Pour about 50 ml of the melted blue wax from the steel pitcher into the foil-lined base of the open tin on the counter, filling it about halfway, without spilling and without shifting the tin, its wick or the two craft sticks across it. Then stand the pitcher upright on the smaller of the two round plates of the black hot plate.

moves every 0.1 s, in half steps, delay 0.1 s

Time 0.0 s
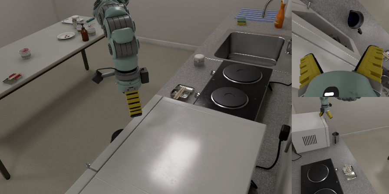C536 R482611400500600499474501597087e467556438

hold
R497502500
R490504497497500503500
R475510489491502508500
R457514482486502514500
R441518477480502517500
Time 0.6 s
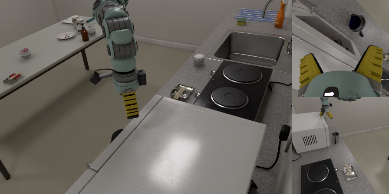C536 R478612398497600495475504597087e466556439

R426518469473502522500
R412516468470500527500
R403510465466496531500
R399504464462490536500
R398496469458484540500e457550545
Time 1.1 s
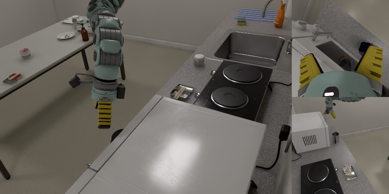C536 R457616390475592471471521593087e460560444

R403488473458476543500e455560556
R414478477458468543500e456550562
R428478489463462544500e454538566
R452478501467454545500e456534573
R478484513473446545500e458532577
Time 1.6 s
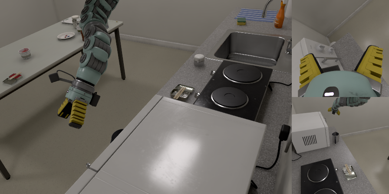C536 R435613385457563435439533572087e449570457

R504494527481440541500e461526583
R525506542486436538500e465524585
R542518559493434536500e470520588
R556532573501432533500e476516587
R565542587508434528500e481510584
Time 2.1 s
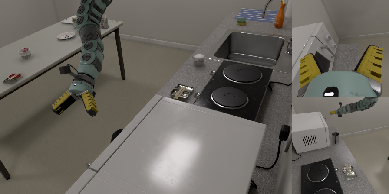C536 R439613395482541411404511524087e440577478

R571552599512436523500e486506582
R573556609516438519500e489504578
R569556613518442515500
R562552615518446513500
R555548612521452510500e499494560
